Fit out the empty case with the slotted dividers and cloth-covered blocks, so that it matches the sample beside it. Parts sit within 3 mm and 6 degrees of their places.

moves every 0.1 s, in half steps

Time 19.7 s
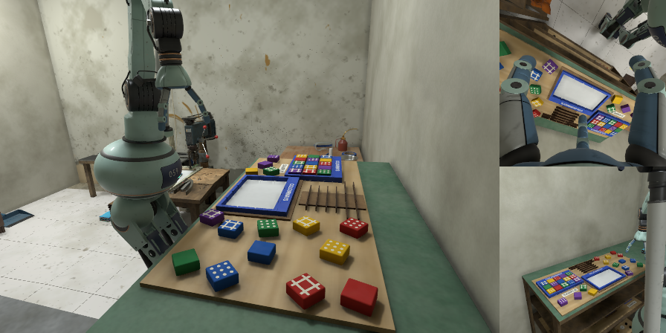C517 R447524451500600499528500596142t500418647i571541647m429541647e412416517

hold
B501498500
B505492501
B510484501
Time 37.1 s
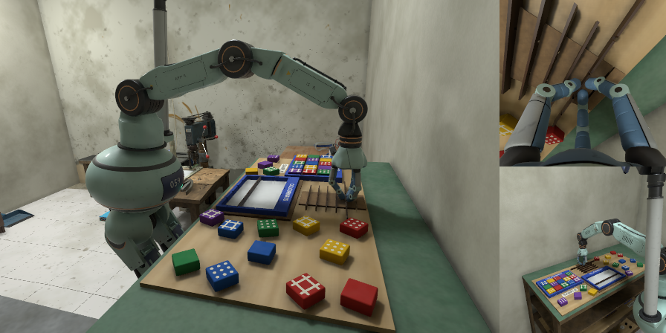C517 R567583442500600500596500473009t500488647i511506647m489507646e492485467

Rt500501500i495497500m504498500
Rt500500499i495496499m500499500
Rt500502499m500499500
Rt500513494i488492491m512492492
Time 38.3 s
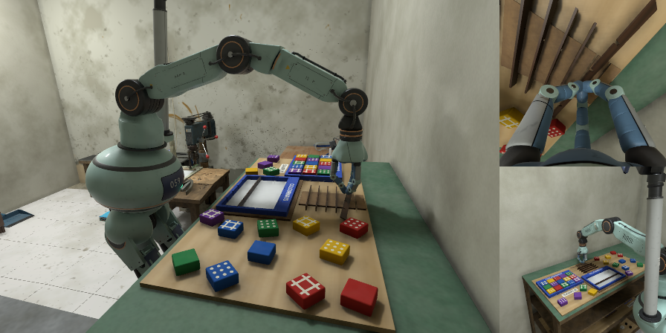C517 R567577442500600500596500473000t500494645i504503645m494502644e491481468

R452474516
R432484522t500501502i499499502m501500502
R448494516
R480498506t500503501m502499502
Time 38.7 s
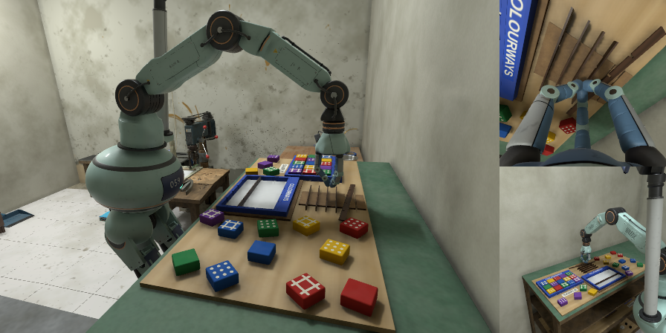C517 R555573446501600500596499473000t500492648i506504647m493504647e485466470

Rt500509495i490493493m510495494
Rt500518490i480487485m520489486
R500500500500500500500t500511495i488492493m512494493
R504500498500502500500t500508496i491494495m509495495
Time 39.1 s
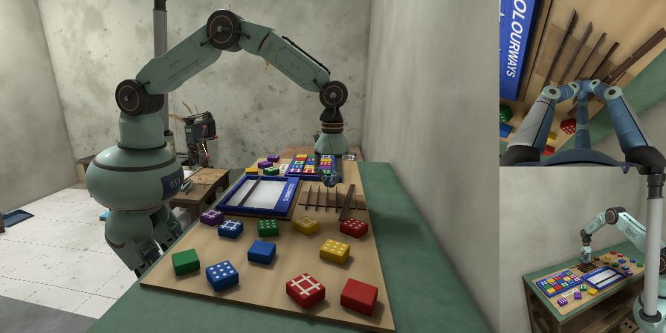C517 R555573446500600500596500473000t500494647i505504647m494503647e485466470

R518500494500506500500t500499498i499499497m501499497
R534502488500510500500t500487499i510505499m491505499
R542500486500510500500t500485499i516509499m485508499
R542502486500512500500t500485500m486508501
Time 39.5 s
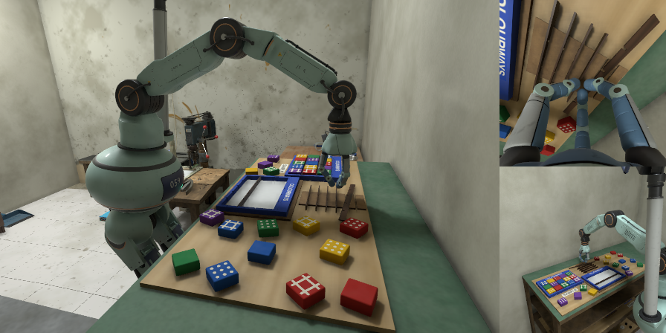C517 R561573444500600500594500467014t500484647i512507646m487507646e488472469

R542508486500512500500
R538514488500510500500
R524520492500508500500t500499500i501500500m500501500
R512522496500506498500
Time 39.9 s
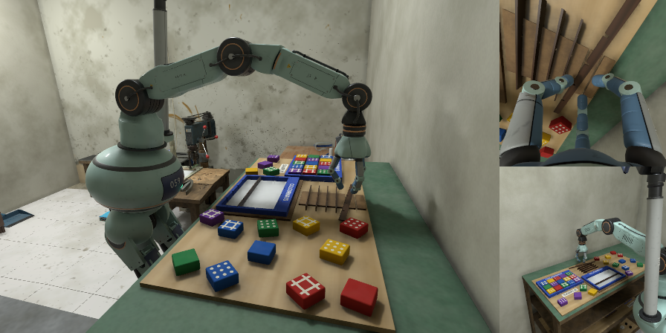C517 R569576442499600500591501460033t500475647i521513646m478512647e492484467

R504516498
hold
hold
R500500500
hold
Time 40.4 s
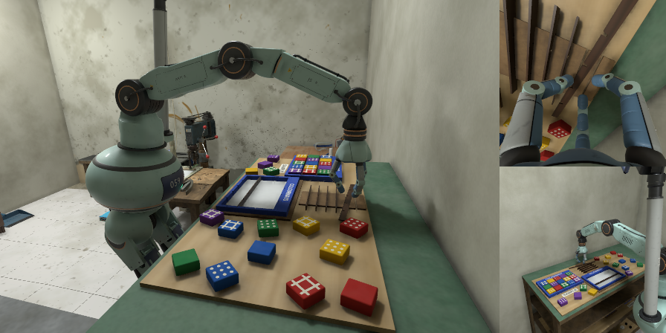C517 R569578441500600500591500458033t500475647i521512646m479512647e492486467

hold
hold
R500510500
R500522498
R500526498
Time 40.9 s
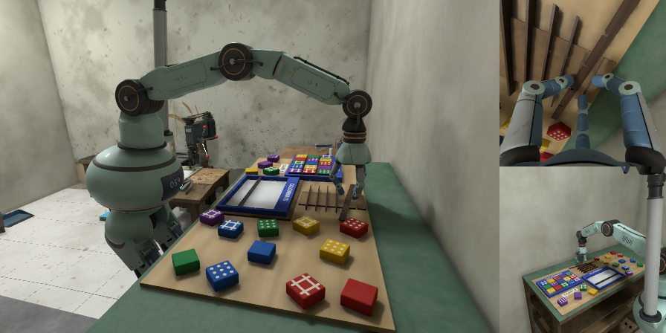C517 R569580441500600500591500458033t500475647i521512646m479512647e492487467

R500524500
R500514500
R500504500
hold
hold
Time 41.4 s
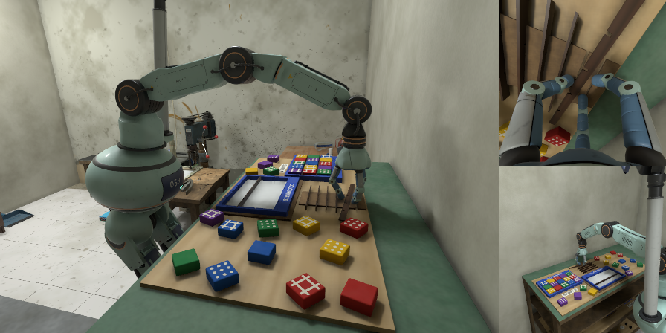C517 R569583441500600500591500458033t500475647i521512646m479512646e493489467

Rt500512500i490495500m510494500
hold
Rt500511500i490495500m509495500
Rt500504498i495497497m505497497
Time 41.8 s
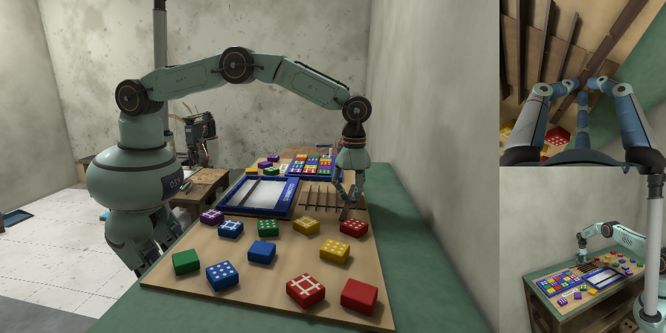C517 R569583441500600500591500458014t500486647i513508647m487508647e493489467

Rt500504497i494495496m507496496
Rt500504497i494495495m507495495
Rt500505497i494495496m506495496
Rt500506497m505495496
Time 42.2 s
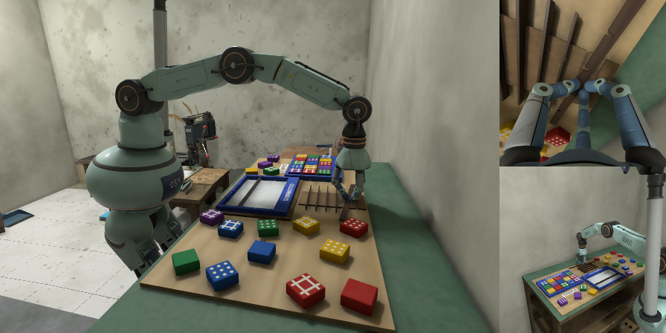C517 R570583441500600500591500458007t500487645i508507644m492507644e493489467

Rt500507497i495495497m505494497
Rt500508496i495494496m506494496
hold
hold
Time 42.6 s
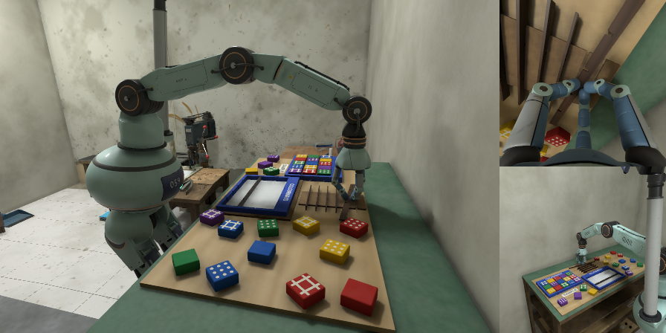C517 R569583441500600500591500458005t500487645i507507643m494507643e493489467

hold
hold
R500500500
R500498500
R500484500
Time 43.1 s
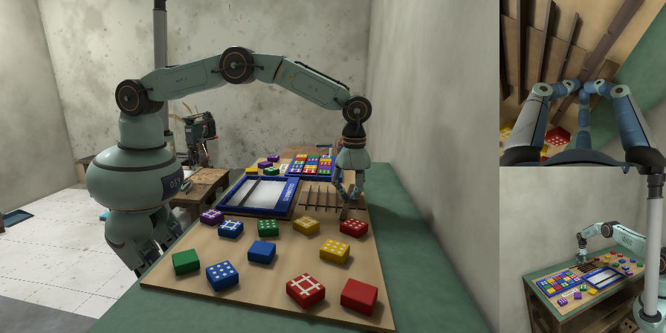C517 R569583441500600500591500458005t500487645i507507643m494507643e493489467

R500464500
R490456502498508500500
R470464508500522502500
R450474512500534502500
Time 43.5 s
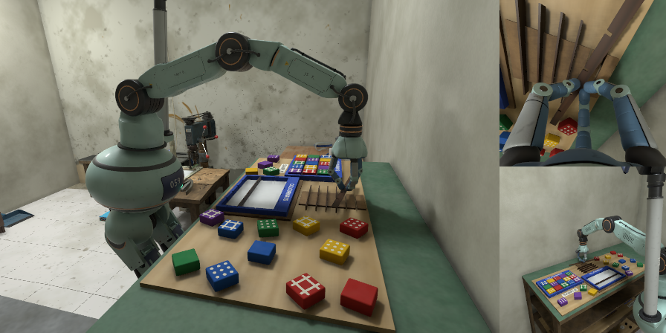C517 R565574442500600500586500449005t500487645i507507643m494507643e490480468

R434486514500540500500
R426496518500542500500
R424498518500544502500
R424500518500544502500
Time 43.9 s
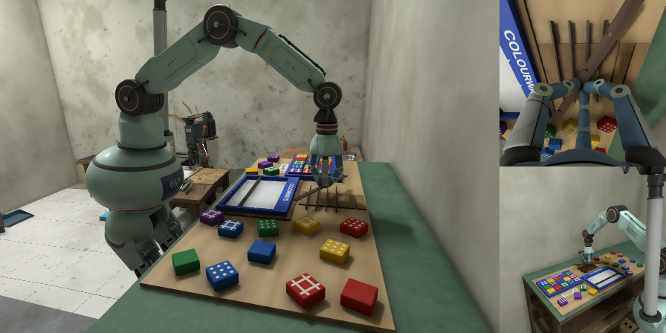C517 R549573445500600500565500424005t500487645i507507643m494507643e483463469

R426500516500544500500
R426500516500544500500
R426498516500542502500
R426498518502542502500
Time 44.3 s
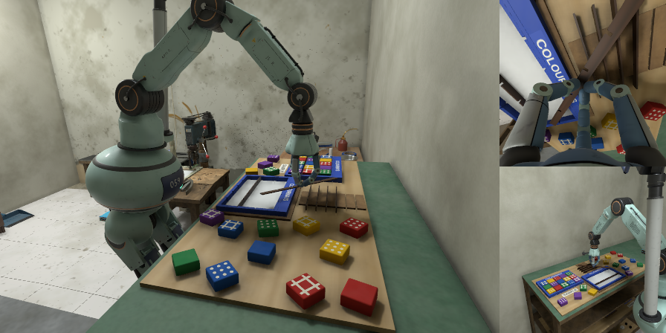C517 R533573449500600500537500407005t500487645i507507643m494507643e476451471

R424500518502544502500
R424500518500544502500
R424500518500542500500
R426500516500542500500
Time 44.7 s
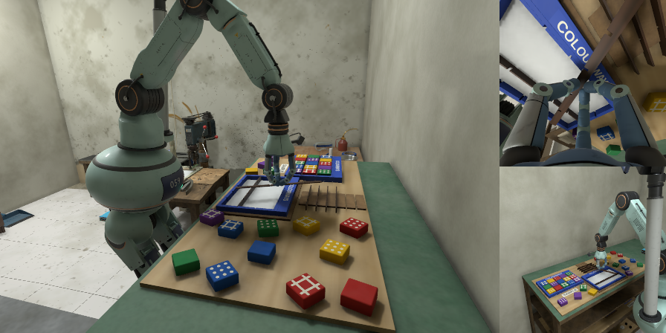C517 R516573453501600500505500400005t500487645i507507643m494507643e468443472

R426500516500544502500
R430504516500542502500
R440512514500536502500
R460522510500526500500
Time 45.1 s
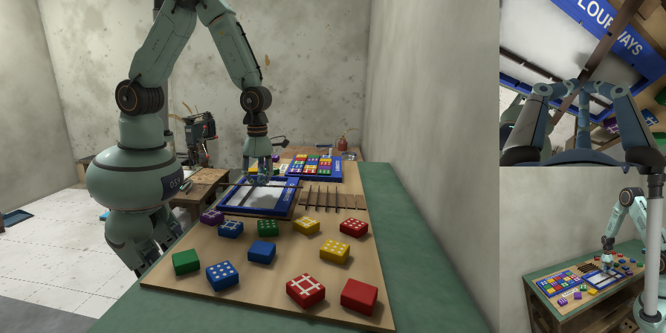C517 R502575455500600500475500403005t500487645i507507643m494507643e463438473

R482530504502512500500
R496526500
R500512500500500502500
R500504500
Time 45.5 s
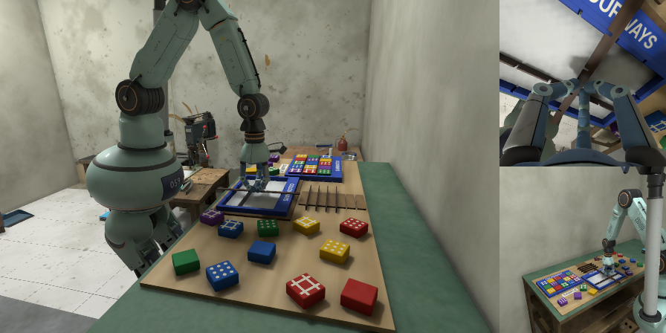C517 R501579456500600501472501404005t500487645i507507643m494507643e465440472

hold
hold
Rt500506497i497495498m503495497
Rt500498499i505500501m495500500
Rt500489501i514505503m485505503
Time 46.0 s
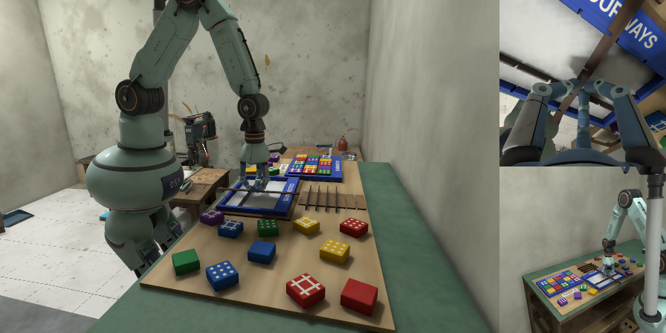C517 R501580456500600501472501404008t500486645i509507643m492507643e465440472

Rt500486502i517507504m483507504
Rt500485502i514507503m486507503
Rt500492501i507504501m493504501
Rt500498500
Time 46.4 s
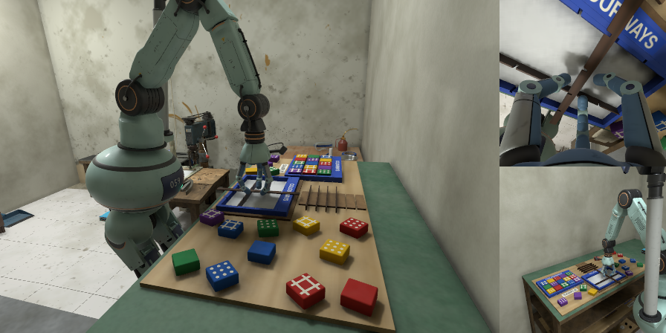C517 R501580456500600501472501404040t500471647i524514647m477513646e465440472

Rt500501500
hold
hold
Rm498501501
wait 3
R500500502498498498500
R500500506496498500500
R500500506488498504500
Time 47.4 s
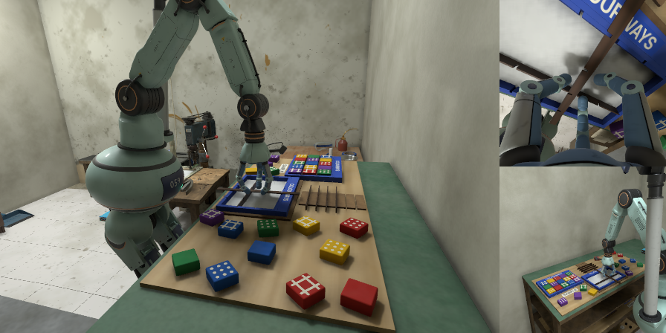C517 R501580456500600499473499404040t500472647i524514647m476514647e465440473

R500502506480500506500m498501500
R500502506476500506500
R502502506476500508500
R502502506474500508500m499500500
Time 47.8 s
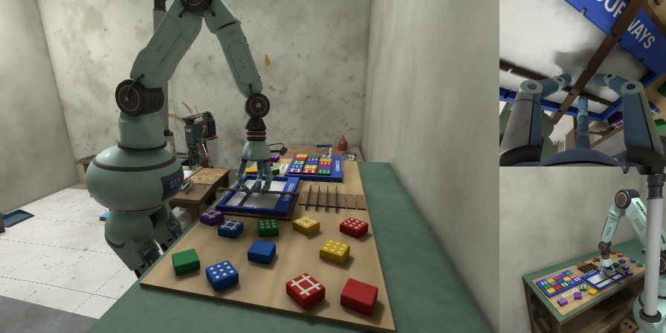C517 R501580457495598483474482405041t500472647i524514647m475515647e468440478

R502502504474500506500m500499500
R502502504476500506500m501499500
R502504504474500508500
R502504504474500508500
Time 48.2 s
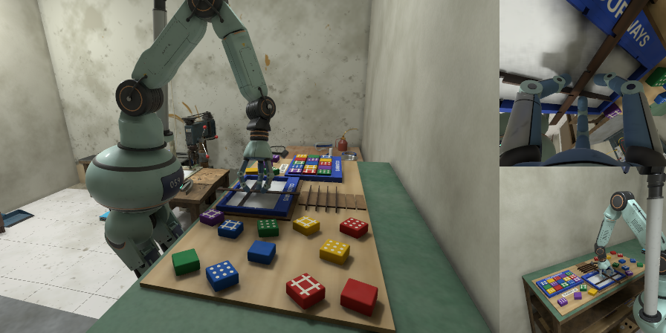C517 R501580457490593465476463410040t500472647i524514647m475514647e472443484

R502504504476500506500
R500502502486500504500
hold
hold
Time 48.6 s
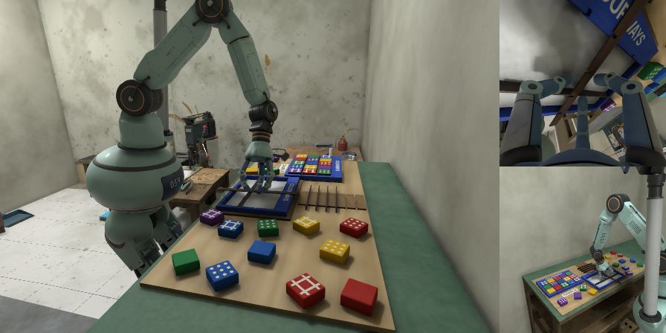C517 R501580458488588455477453415039t500473646i524514647m476514647e475446488

Rt500506500i495497500m505497500
R500502500t500503500i498499500m502499500
Rt500506498i493496497m507496497
Rt500510496i487492494m514492494
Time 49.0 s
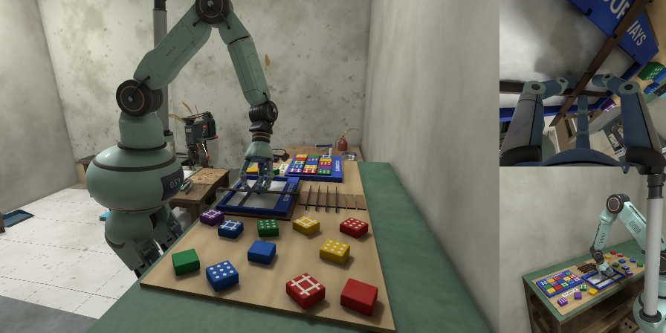C517 R501581458487588455477453415031t500477646i521512646m479512646e475446488

Rt500504501i497498501m503498501
Rt500501502i500500503m500500503
Rt500494502i501501503m499501503
Rt500501500i499500500m501499500
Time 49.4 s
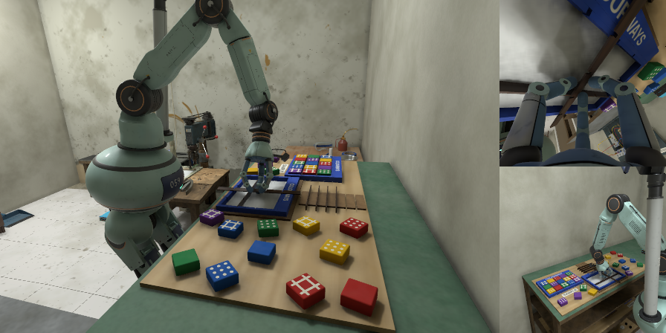C517 R501581458487588455477453415022t500480647i516509647m484510647e475446488

Rt500508497i492495496m509495496
Rt500514495i487492493m514492492
Rt500513495i486492492m514492492
Rm510494494
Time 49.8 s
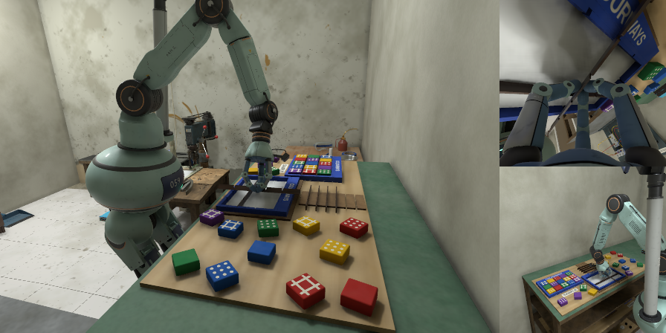C517 R501581458487588455477453415002t500489644i507505642m494504642e475446488

Ri495496498m505496498
Rt500504498i496497498m503497499
Rt500503499i498498500m501498500
Rt500501500i500499501m499499501
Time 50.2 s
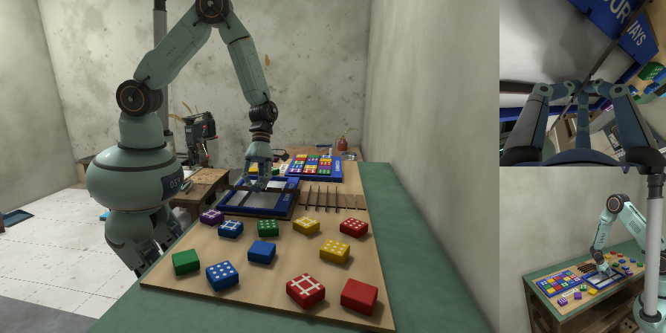C517 R501581458487588455477453415002t500489644i507505643m494504643e475446488

Rt500499500i502500501m497500501
Rt500499501i503501501m496501502
Ri503501501
hold
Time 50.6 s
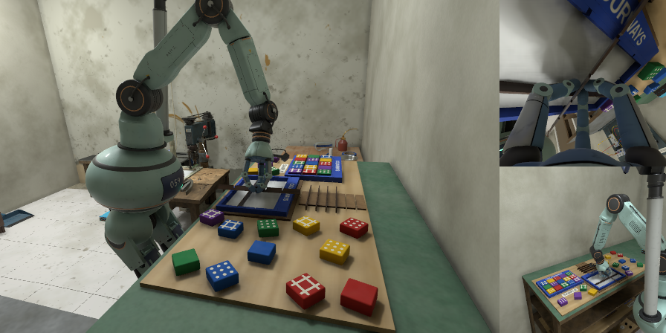C517 R501581458487588455477453415007t500487645i509506644m491506645e475446488

Rt500498501i503501502m498501501
Rt500501500i500499501m501499500
R500498502t500509496i490494494m511494494
R500494502t500519489i478487484m522488484
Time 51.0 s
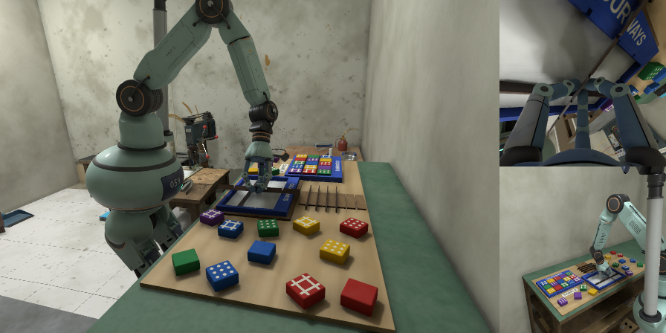C517 R501581458487588455477453415008t500487646i510506645m490506645e475446488

R500492502t500523485i474485478m526485478
R502494502t500521486i477486480m523486480
Ri477486481
hold
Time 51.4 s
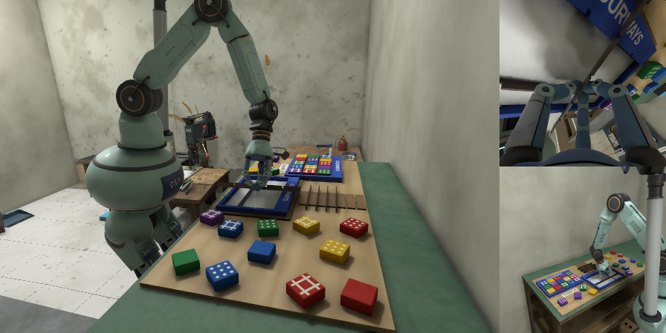C517 R502579458487588455477453415000t500491644i505504642m495504642e474445488

R500500502
hold
hold
hold
R500496500
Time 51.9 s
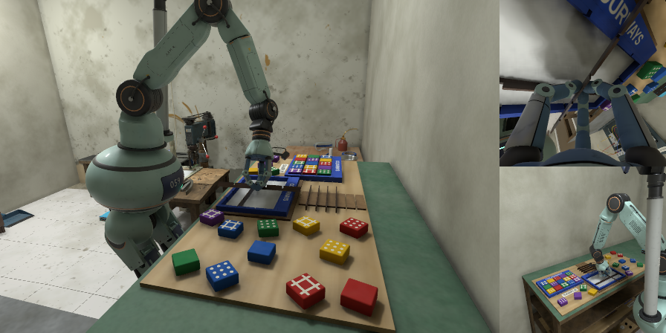C517 R502579458487588455477453415000t500491644i505504642m495504642e474445488

R500492498
R500492498506500496500
R500494500516500494500
R498494498524500494500
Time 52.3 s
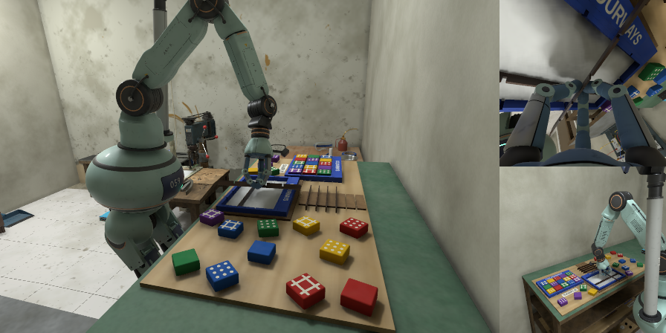C517 R502578458489591460476458412000t500491644i505504642m495504642e472442487

R498494498528500494500
R498494498530500492500
R500492498530500492500
R500492496528500492500
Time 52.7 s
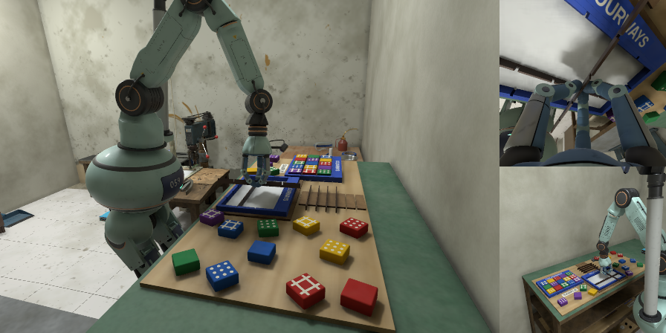C517 R501576459495598483474482405000t500491644i505504642m495504642e466439481

R500492496528500490500
R498496498526500492500
R500496498520498494500
R504496500510492498500
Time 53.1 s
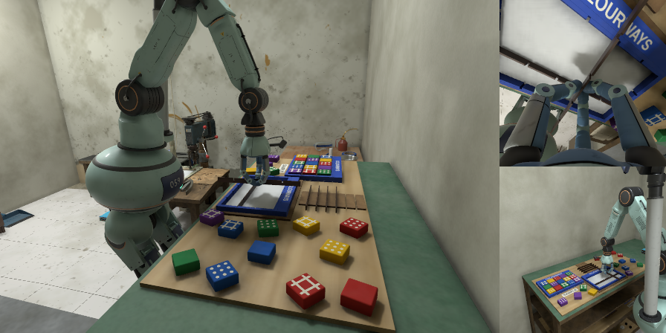C517 R502575458500600499475499403000t500491644i505504642m495504642e463437475

R504498502504484500500
R504498502502474500500
R506498500500466500500
R508500500500454500500
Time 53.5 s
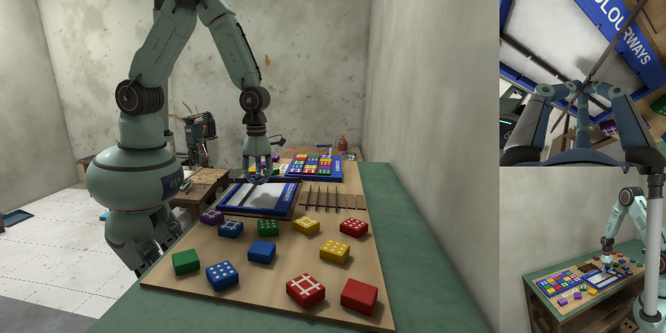C517 R503575458500600499496499400000t500491644i505504642m495504642e463437475

R510500502500442500500
R512500502500438500500
R512500502500438500500
R512500502500438500500
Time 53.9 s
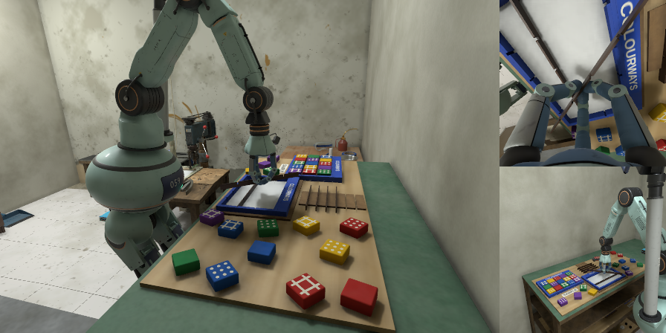C517 R505575459500600499541499409000t500491644i505504642m495504642e464438475

R512500502500436500500
R512500502500438500500
R510500502500444500500
R508502502500452500500
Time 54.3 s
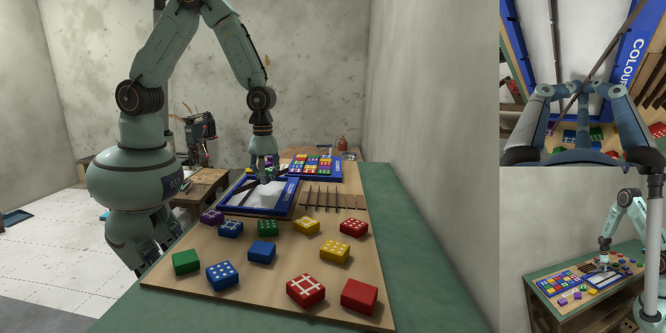C517 R507575459500600499574499433000t500491644i505504642m495504642e465438476

R508502502500460500500
R506502500500468500500
R504502500500472500500
R504502500500476500500
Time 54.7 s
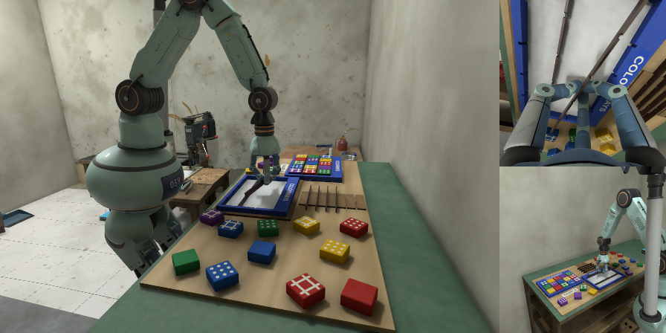C517 R509575460501600499590499457000t500491644i505504642m495504642e465439476

R504502500500480500500
R502504500500482500500
R502504502500482500500
R502510502500486500500
